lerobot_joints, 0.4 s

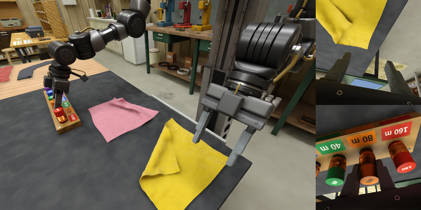R joints 31 2 -7 53 -7 -58 10, 682 -239 868, 43 2 -90, -4 100 0, 30. L joints -11 0 5 120 2 -80 0, 432 299 946, 49 5 -87, -11 99 0, 66. Torso joints 945. Base. Camera 635 387 1189, -48 -66 -57, -80 60 -2
{"right_j1.pos": 30.7, "right_j2.pos": 2.1, "right_j3.pos": -6.6, "right_j4.pos": 53.5, "right_j5.pos": -7.0, "right_j6.pos": -58.1, "right_j7.pos": 10.1, "right_grip.pos": 27, "left_j1.pos": -11.0, "left_j2.pos": -0.4, "left_j3.pos": 4.8, "left_j4.pos": 120.4, "left_j5.pos": 2.1, "left_j6.pos": -79.7, "left_j7.pos": -0.4, "left_grip.pos": 60, "t1.pos": 945.1, "forward.pos": 0.0, "left.pos": 0.0, "turn_left.pos": 0.0}

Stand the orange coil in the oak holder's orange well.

{"right_j1.pos": 31.1, "right_j2.pos": 2.1, "right_j3.pos": -6.8, "right_j4.pos": 50.9, "right_j5.pos": -6.7, "right_j6.pos": -56.3, "right_j7.pos": 9.9, "right_grip.pos": 23, "left_j1.pos": -11.0, "left_j2.pos": -0.2, "left_j3.pos": 4.6, "left_j4.pos": 120.4, "left_j5.pos": 2.2, "left_j6.pos": -79.7, "left_j7.pos": -0.2, "left_grip.pos": 60, "t1.pos": 945.1, "forward.pos": 0.0, "left.pos": 0.0, "turn_left.pos": 0.0}
